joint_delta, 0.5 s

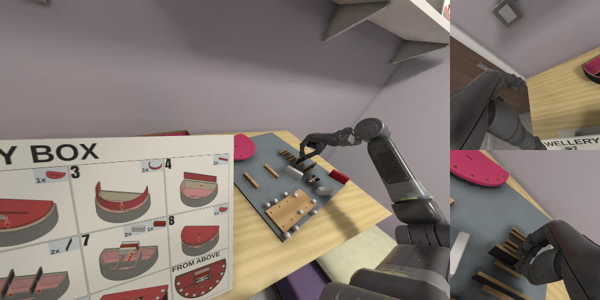R joints 139 109 -91 83 94 -78 -24, 378 -679 64, 8 0 -100, 100 -4 8, 0, tips 15 39 124, 24 54 125, 6 54 125, -10 42 57, -22 41 52. L joints 150 17 -67 69 85 -115 51, 510 83 405, 0 0 -100, -100 0 0, 96, tips 15 12 123, 23 -106 124, 6 -106 125, -10 -40 67, -21 -39 60. Torso joints 95. Base. Head -38 22. Camera 230 -60 388, 57 -57 -59, -59 -78 19

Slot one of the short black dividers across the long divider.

R518437544520525423517500t502517493i497491496m500491495r499501499l500500499 L501500500499500500500500t500500500i499500500m500500500r500500500l500500500 B500500500
